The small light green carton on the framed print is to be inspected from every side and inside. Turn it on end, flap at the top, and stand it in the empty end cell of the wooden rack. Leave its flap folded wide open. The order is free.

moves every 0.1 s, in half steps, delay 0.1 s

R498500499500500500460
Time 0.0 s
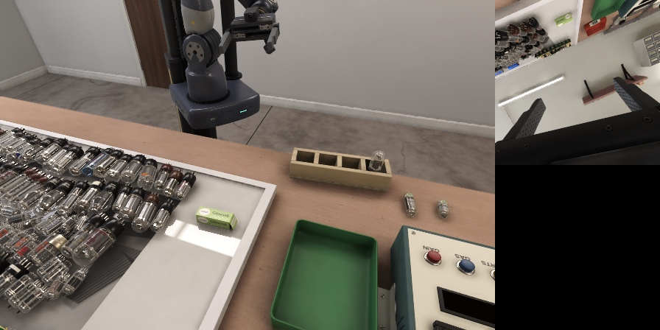C539 R494549422477521405596488474110e451476496

R497502492501502498460
R494506482504506495460
R492514467506512492460
R488522450510516487460
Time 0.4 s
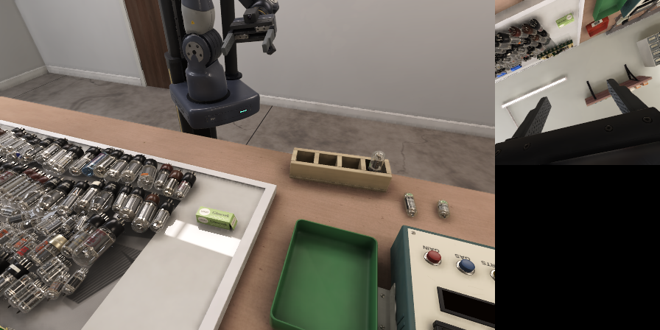C539 R493550419474524406594486470087e452475496

R487528436512522481460
R485530431513524479500
R484532429515526480500
R483532430515526478500
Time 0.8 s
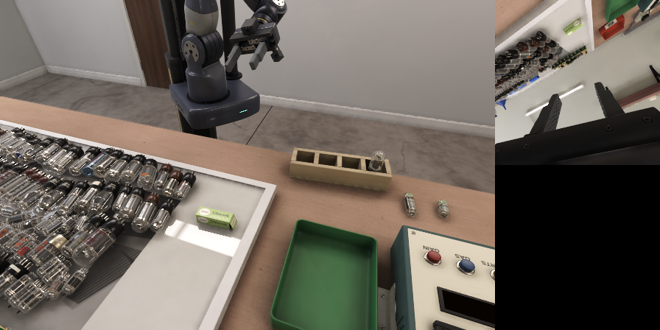C539 R491556405463536414586477454051e461475491

R484532433514526477500
R483532435514526477500
R485532436515526478500
R487532436515526478500
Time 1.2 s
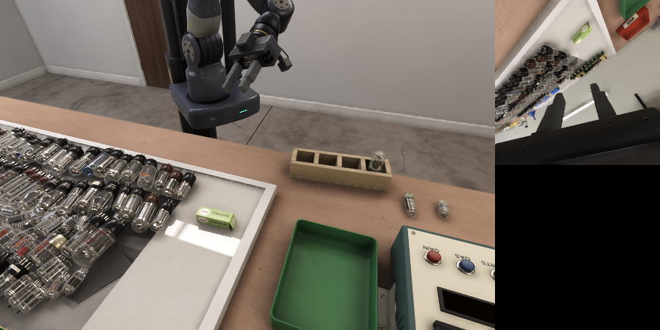C539 R487564390454552428570471435042e469477481

R487532441513526479500
R489532443513526479500
R489532443514526477500
R490530446514526477500
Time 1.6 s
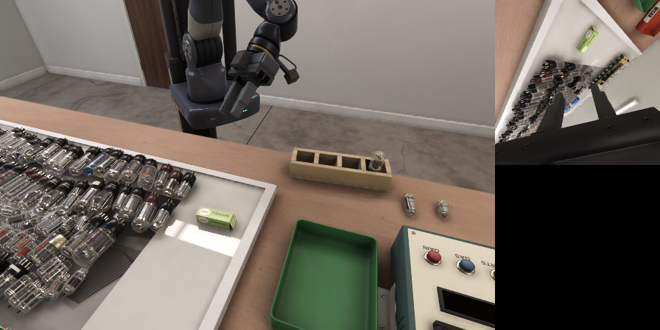C539 R485571377450566444550469419042e475481469

R489530448513526479500
R491530449513526479500
R491532449514526477500
R492530451514524477500
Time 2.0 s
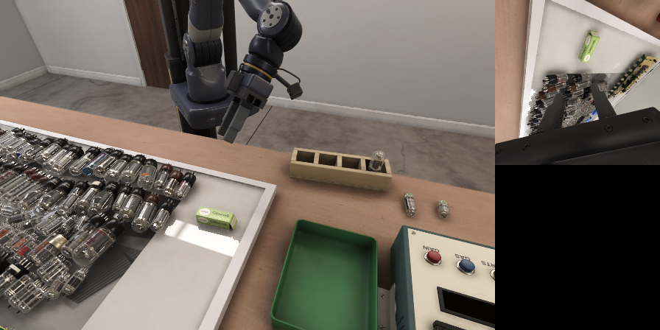C539 R483578365453579461527472408042e477486455

R492530456515524480500
R494530457515526480500
R495530455514526477500
R494530457514526477500
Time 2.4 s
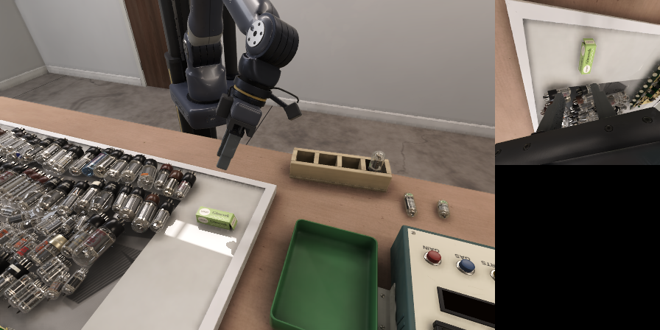C539 R482585355460590480505480402042e478495441

R493530460513526479500
R494528461513526479500
R497526464513526479500
R498526469512524481500
